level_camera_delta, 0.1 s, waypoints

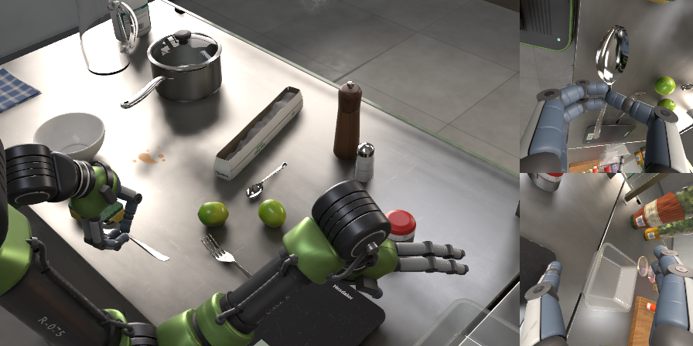R 203 765 656, 72 64 27, 70 -69 -21, 126, tips 0 -75 146, 12 74 147, -12 74 147. L -258 829 816, 27 96 5, 55 -20 81, 0, tips 0 7 127, 12 -7 130, -12 -8 130. Camera 916, -2 65 76, 100 3 0

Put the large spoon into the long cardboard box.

R501501500499499501500i500500500m500500500 L530465551498474470501t500493496i500506496m500506496
